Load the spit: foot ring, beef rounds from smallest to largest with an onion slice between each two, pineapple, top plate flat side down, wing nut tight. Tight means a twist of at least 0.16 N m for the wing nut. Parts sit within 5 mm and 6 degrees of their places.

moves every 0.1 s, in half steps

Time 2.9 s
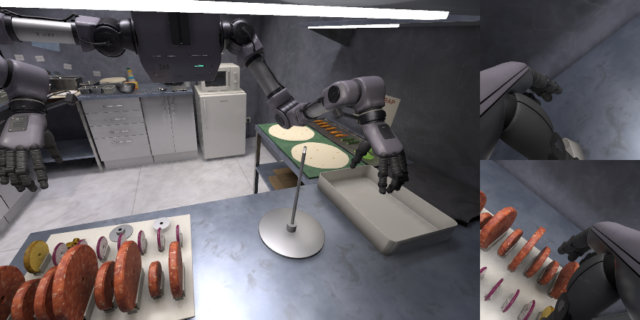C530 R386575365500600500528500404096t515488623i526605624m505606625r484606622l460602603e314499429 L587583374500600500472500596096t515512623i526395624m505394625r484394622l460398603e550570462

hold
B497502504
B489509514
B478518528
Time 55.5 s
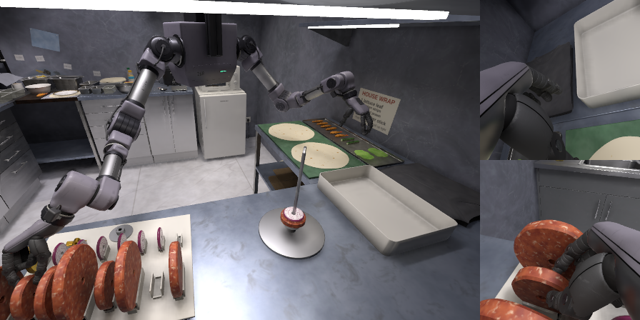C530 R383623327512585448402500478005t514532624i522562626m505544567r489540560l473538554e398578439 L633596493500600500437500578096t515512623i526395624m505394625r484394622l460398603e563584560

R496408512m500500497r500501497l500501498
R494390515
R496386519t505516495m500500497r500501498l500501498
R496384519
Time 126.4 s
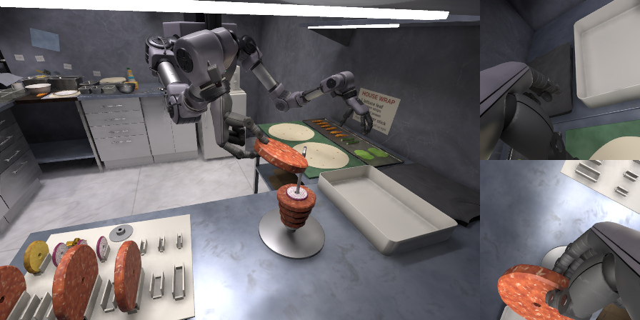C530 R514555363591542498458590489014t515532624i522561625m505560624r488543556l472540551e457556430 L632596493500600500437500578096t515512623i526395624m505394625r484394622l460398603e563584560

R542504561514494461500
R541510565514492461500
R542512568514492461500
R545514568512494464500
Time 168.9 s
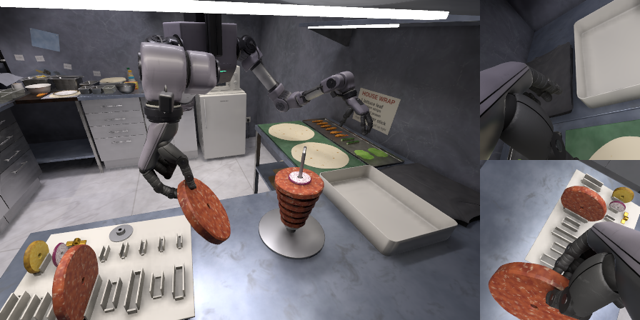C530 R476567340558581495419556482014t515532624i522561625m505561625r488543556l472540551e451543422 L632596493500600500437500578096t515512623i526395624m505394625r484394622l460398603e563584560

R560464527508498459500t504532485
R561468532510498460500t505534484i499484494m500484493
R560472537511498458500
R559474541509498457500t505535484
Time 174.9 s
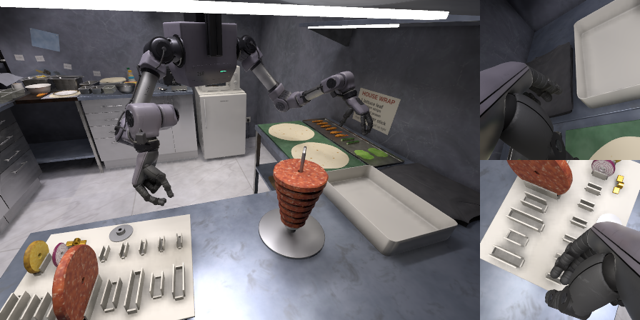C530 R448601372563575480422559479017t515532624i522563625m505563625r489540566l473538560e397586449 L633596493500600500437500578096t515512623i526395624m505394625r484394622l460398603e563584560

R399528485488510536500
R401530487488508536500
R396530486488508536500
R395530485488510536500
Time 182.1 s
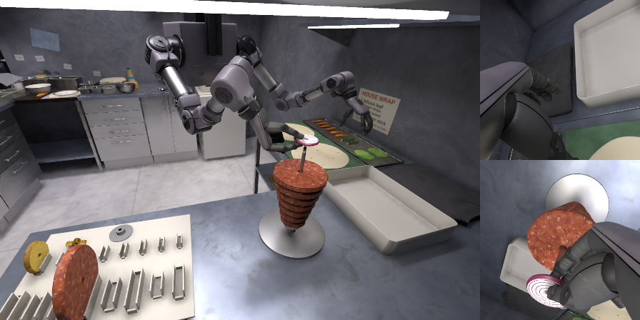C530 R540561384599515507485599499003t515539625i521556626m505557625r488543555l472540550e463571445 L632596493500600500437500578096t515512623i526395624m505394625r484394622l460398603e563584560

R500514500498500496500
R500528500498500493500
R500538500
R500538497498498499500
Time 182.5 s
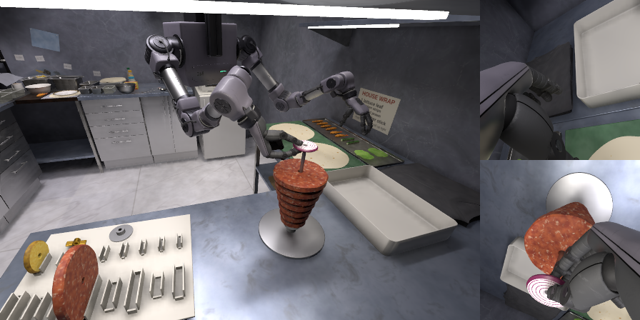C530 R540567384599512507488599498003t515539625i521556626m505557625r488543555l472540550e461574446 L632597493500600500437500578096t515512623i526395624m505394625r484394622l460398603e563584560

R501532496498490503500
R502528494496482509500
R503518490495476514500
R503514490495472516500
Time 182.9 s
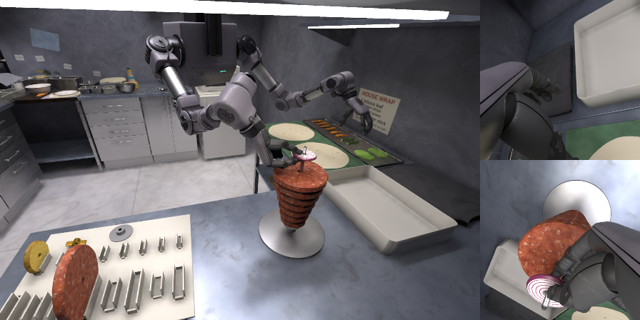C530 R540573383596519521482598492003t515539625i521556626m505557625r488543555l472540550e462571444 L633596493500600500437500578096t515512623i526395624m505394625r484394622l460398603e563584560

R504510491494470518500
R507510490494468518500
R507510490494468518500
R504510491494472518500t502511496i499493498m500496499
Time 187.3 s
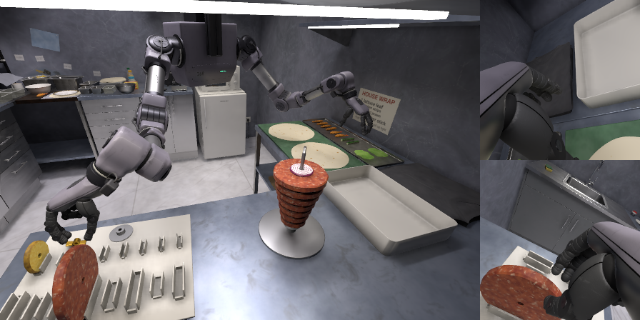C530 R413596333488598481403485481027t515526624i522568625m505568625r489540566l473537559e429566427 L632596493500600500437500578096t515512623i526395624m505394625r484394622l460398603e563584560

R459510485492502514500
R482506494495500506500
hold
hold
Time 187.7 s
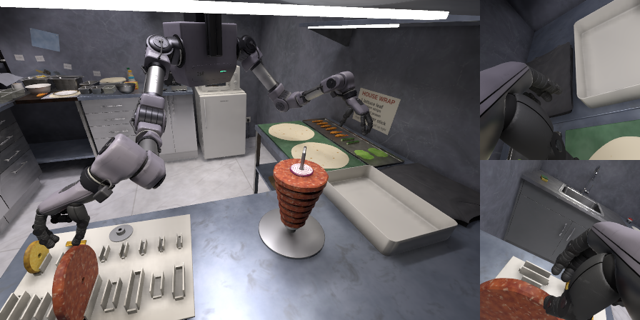C530 R409597332484596478404480481027t515526624i522568625m505568625r489540566l473537559e427567427 L632596493500600500437500578096t515512623i526395624m505394625r484394622l460398603e563584560

hold
R502518494
R503538492500502500500
R503550492
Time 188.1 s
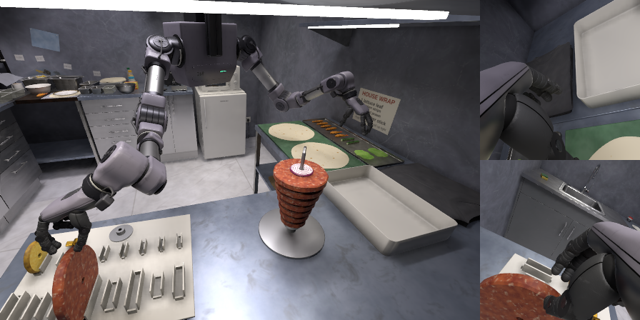C530 R410602331484596479404480482027t515526624i522568625m505568625r489540566l473537559e429566427 L632596493500600500437500578096t515512623i526395624m505394625r484394622l460398603e563584560

R503548492t500501500i500499500m500499500
R502532494t500505500i500496500m500495500
R501516496
Rt500504500i500496500m500495500
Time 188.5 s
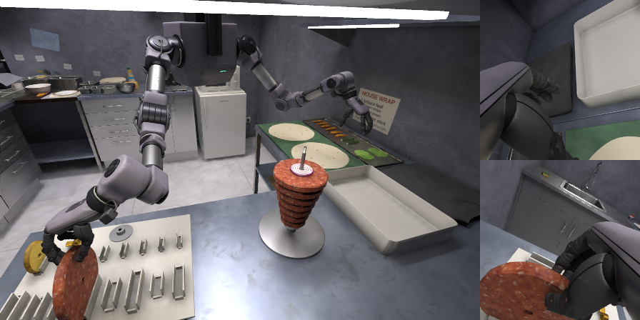C530 R410608330483596479404479482019t515530624i522565625m505564625r489540566l473537559e431564426 L632596493500600500437500578096t515512623i526395624m505394625r484394622l460398603e563584560

Rt500504500i500496500m500495500
Rt500499500i500495500m500500499
Rt500501500i500499500m500499500
Rt502518494i499493497m500491496r500500498l500500499
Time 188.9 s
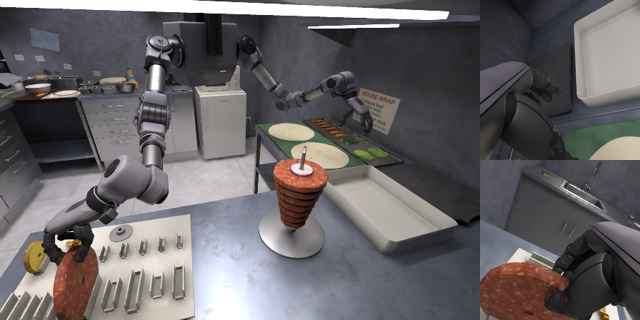C530 R410608330484596478404480482018t515529625i522562626m505563625r489540566l473537559e431564426 L632596493500600500437500578096t515512623i526395624m505394625r484394622l460398603e563584560

R500500500t504535485i499485494m500483493r500500497l500500497
R500496500t506544475i498478490m500478488r500500497
R500484500t506542477r500500497
R499468502t507542477i498478490m500478488r500500497l500500498
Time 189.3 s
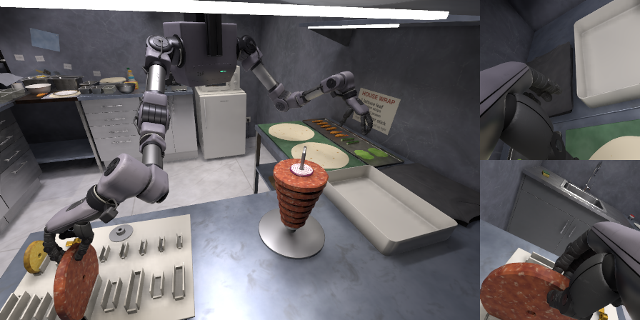C530 R410607330484596479404480482014t514533624i522562625m505562625r489540562l473537557e431564426 L633596493500600500437500578096t515512623i526395624m505394625r484394622l460398603e563584560

R500442510498500499500m500477488r500500497l500500498
R504422518499500494500t507541478i498478491r500500497l500500498
R527428515499500482500t507539479i498479491m500479489r500501497l500500498
R554448505499500472500t507538480i498481492m500480490r500501497l500501498
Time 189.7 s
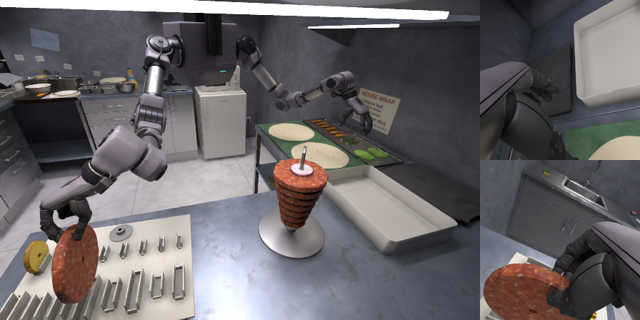C530 R414594333492597478402488482014t514532624i522561625m505561625r488541558l473538554e427567427 L632597493500600500437500578096t515512623i526395624m505394625r484394622l460398603e563584560

R572460496497500463500t506536482i499483493m500482491l500501498
R575464496497500460500t506534484i499484494m500483492r500501498l500501498
R572466496500500460500t505533485m500484492
R571466498498498462500t505532485i499485494r500501499l500501499
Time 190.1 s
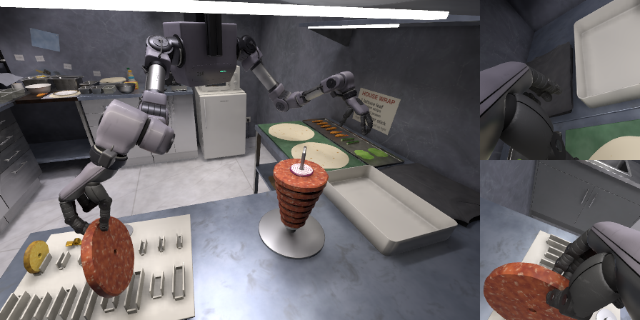C530 R430587332519595476403515482014t514532624i522561625m505561625r488542556l473539552e431563425 L632596493500600500437500578096t515512623i526395624m505394625r484394622l460398603e563584560

R573464502500498460500t505532486m500484493r500501500
R572466506500498460500t505531486m500485493r500501500l500501499
R573466509500496460500
R573468512502496460500t505532486
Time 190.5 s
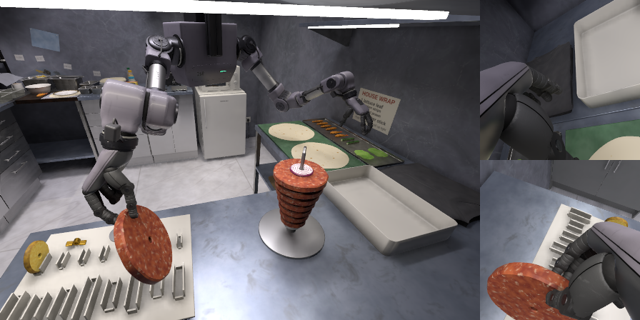C530 R447580334545586476411541480014t515532624i522561625m505560624r488543556l472540551e432561425 L632596493500600500437500578096t515512623i526395624m505394625r484394622l460398603e563584560

R574470515502496460500t505533485
R574470517504494461500t505535484i499485494m500485493
R575470523505494459500
R574468527505494459500
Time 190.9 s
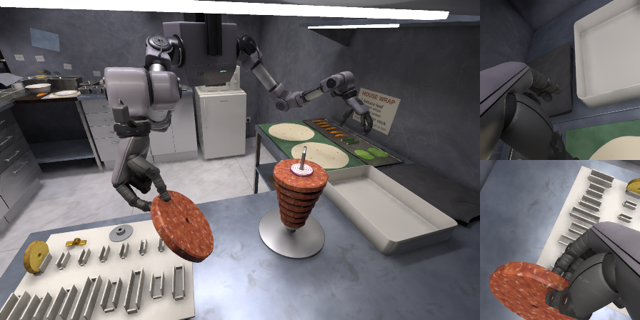C530 R464574338568571481427565479014t515532624i522561624m505560624r488543556l472540551e433561424 L633596493500600500437500578096t515512623i526395624m505394625r484394622l460398603e563584560

R575470533505492459500
R574472537507492460500
R575470543508492459500
R577470547510492460500
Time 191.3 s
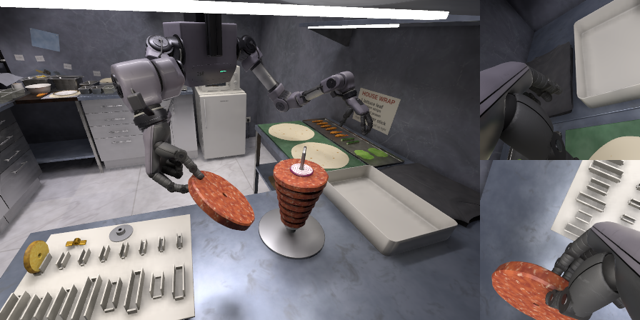C530 R480567347585551487448583479014t515531624i522560624m505560624r488543556l472540551e432564426 L633596493500600500437500578096t515512623i526395624m505394625r484394622l460398603e563584560

R575472550510490460500t505536482m500486494
R577472554511490458500
R576472559512490459500i499485494
R575472560513492462500t506537482i499484494m500485494
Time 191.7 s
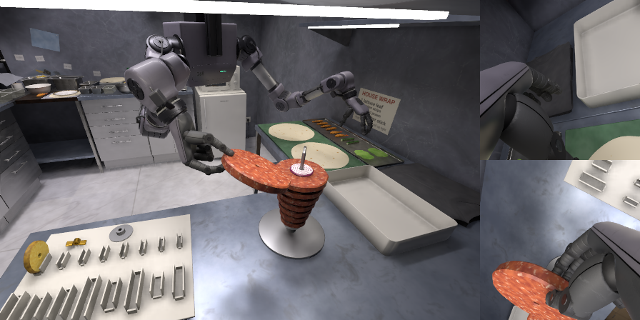C530 R496560359596527496473595484014t515531624i522560624m505560624r488543556l472540551e430568429 L632597493500600500437500578096t515512623i526395624m505394625r484394622l460398603e563584560

R575472563514490461500
R576474566516490462500
R575474567517490463500
R578474570518490461500
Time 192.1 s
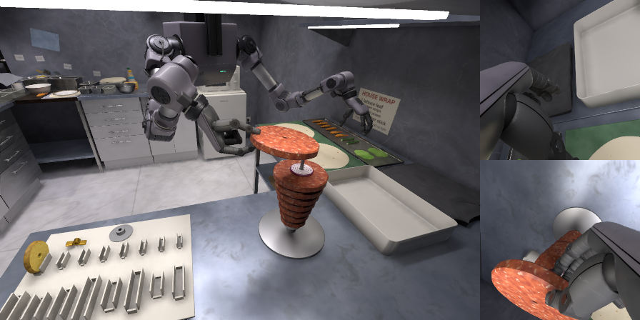C530 R512554373600502504498600494014t515531624i522560624m505560624r488543556l472540551e432574433 L632596493500600500437500578096t515512623i526395624m505394625r484394622l460398603e563584560

R575478563515492466500
R574486555511494471500t505536483i499485495m500486495
R563496536507496480500
R546504519
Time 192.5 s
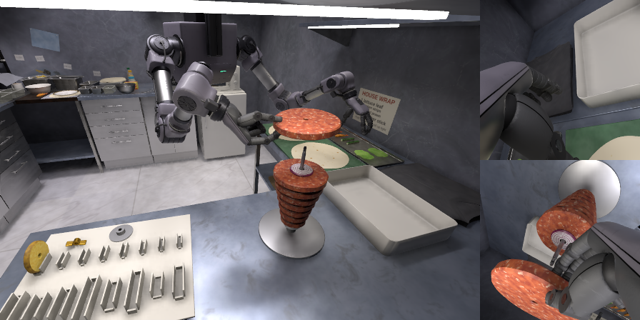C530 R526552383599485507515599501014t515532624i522561625m505560624r488543556l472540551e440579439 L633596493500600500437500578096t515512623i526395624m505394625r484394622l460398603e563584560

R522504507t504534484m500486494
Rt504532485i499486495m500487495
Rt504531486
R501500498i499487495m500488495
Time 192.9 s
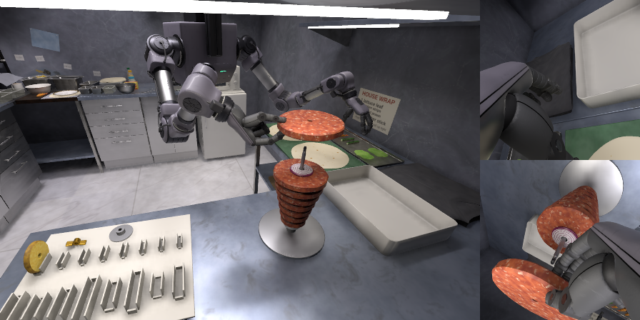C530 R528552384599485507515599501014t515532624i522561625m505560624r488543556l472540551e443579441 L632597493500600500437500578096t515512623i526395624m505394625r484394622l460398603e563584560

R501500498
R501508498
R500520497498500499500
R500534497497500500500t504534484i499485495m500487495
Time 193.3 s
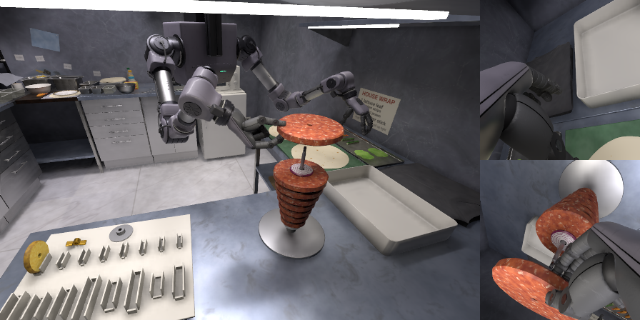C530 R528555383599486507514599500014t515532624i522561624m505560624r488543556l472540551e442580441 L632597493500600500437500578096t515512623i526395624m505394625r484394622l460398603e563584560

R501544498496500502500
R500548500495500504500
R500548500
R500546497
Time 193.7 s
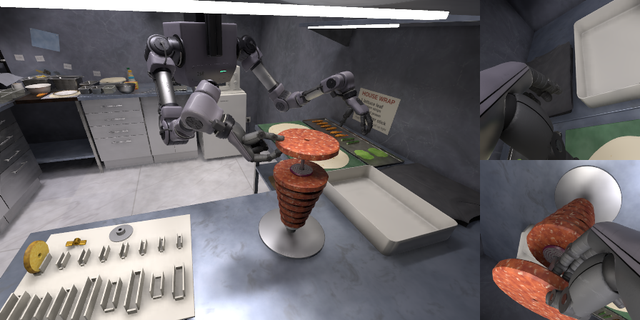C530 R528566383599489508511599498014t515532624i522561625m505561624r488543556l472540551e442583445 L632597493500600500437500578096t515512623i526395624m505394625r484394622l460398603e563584560

R501546498500500500500
R500542500498500509500t504533485i499486495
R500536500499500519500t503525490i499489496m500490496
R503526500499500519500t501509498i500496499m500496499
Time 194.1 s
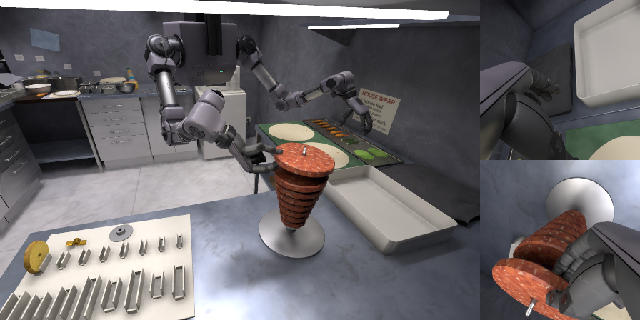C530 R528575383600498508502600497014t515531624i522561624m505561624r488543556l472540551e443585447 L632597493500600500437500578096t515512623i526395624m505394625r484394622l460398603e563584560

R503512500499500512500t500499500i500501500m500501500
hold
Rt500500499i500501500
Rm500501500
Rt500498500i500502500m500502500
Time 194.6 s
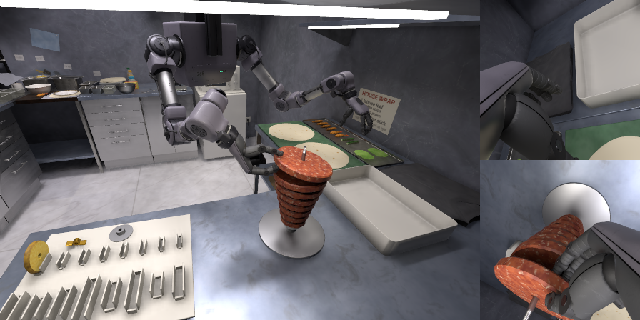C530 R528576383600502508499600497019t515529624i522564625m505563625r488543556l472540551e445584447 L632597493500600500437500578096t515512623i526395624m505394625r484394622l460398603e563584560

Rt500494500i501505500m500505500r500499503l500499502
Rt500495500i501507500m500506500r500499505l501498505
R494504498t500498500i501506500m500505500r500499505l501498505
R486508499i500502500m500505500r500499505l500499505
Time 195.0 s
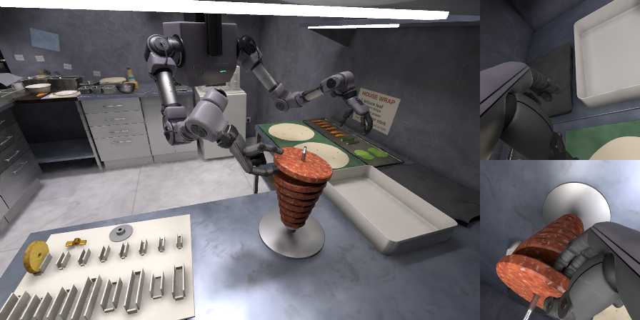C530 R528576383600501508499600497029t514525624i523570625m505568625r488542560l473538555e444584447 L633596493500600500437500578096t515512623i526395624m505394625r484394622l460398603e563584560

R474514498i500499500r500499505l500500504
R461514496t500501500i500497500m500504501r500499504l500500503
R444498496i500496500
R428486494498500503500t500501500i500501500m500502500l500500501
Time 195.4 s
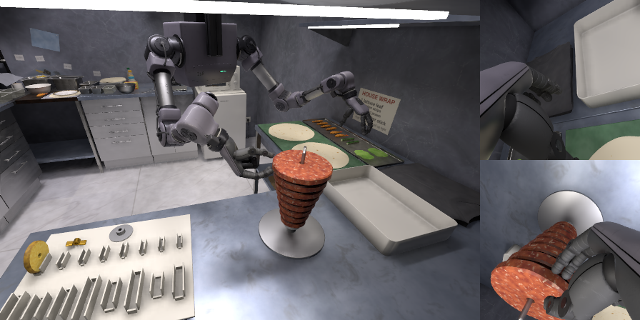C530 R520578382600502508499600497030t515526624i522569625m505572625r489540565l473538559e436586446 L633596493500600500437500578096t515512623i526395624m505394625r484394622l460398603e563584560

R411494489492502514500t501508499i500498500m500496499l500500499
R399508485488504526500t501510498i500497499m500495499r500500498
R395520485486506532500t500499500i500497500m500497500r500500501l500500501
R395524485485506534500t500496501m500497501l500500501
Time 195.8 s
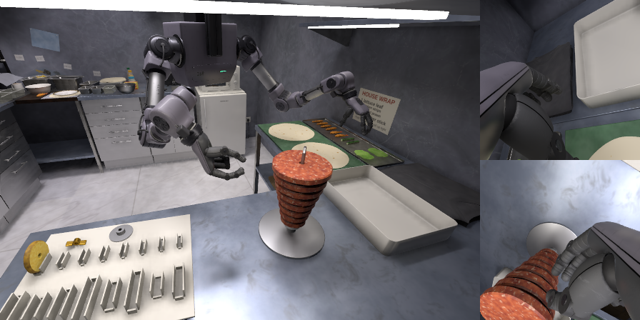C530 R500579380598518504483598490019t515533623i522567625m505568625r489540565l473538558e419585443 L633596493500600500437500578096t515512623i526395624m505394625r484394622l460398603e563584560

R392526485485506534500t500503500i500498500m500498500r500500501
R393524483485506534500t500498500i500500501m500499500
R395524485487506535500t500498500m500499500
R396526486486508537500i500500501
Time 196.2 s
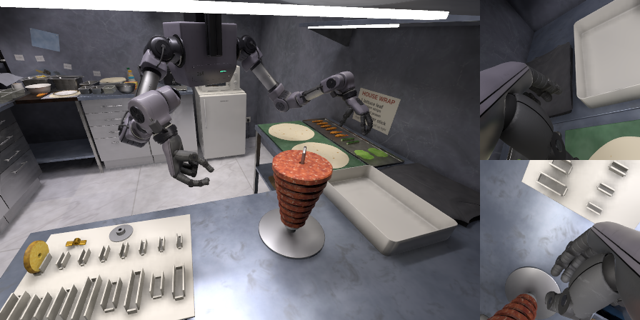C530 R477585376591541496459589481022t515529624i522567626m505567625r489540566l473538559e403583443 L632596493500600500437500578096t515512623i526395624m505394625r484394622l460398603e563584560

R393526486486508537500i500499499
R396526486487508535500i500499499
R395526485488508536500
R396526486488508536500
